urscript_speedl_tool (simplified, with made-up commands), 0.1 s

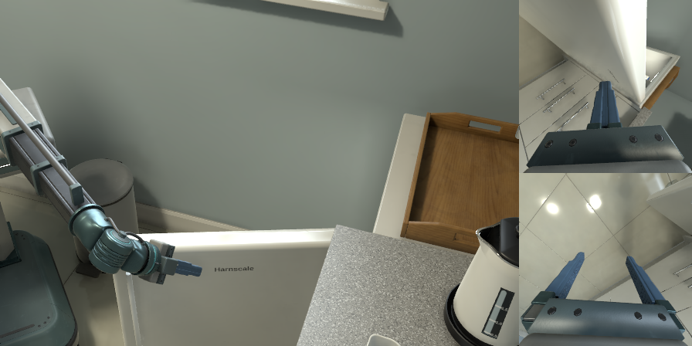R -472 1143 648, 0 100 0, 89 0 46, 80. L -106 1066 945, 61 68 42, 28 -67 68, 0. Camera 1888, 2 64 77, 100 -3 0

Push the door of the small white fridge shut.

right: speedl(in_tool([0.000, 0.000, 0.000, 0.00, 0.00, 0.00]), a=5)
right: rq_move(0)
left: speedl(in_tool([0.046, -0.036, -0.015, 0.01, 0.18, 0.03]), a=5)
left: rq_move(254)
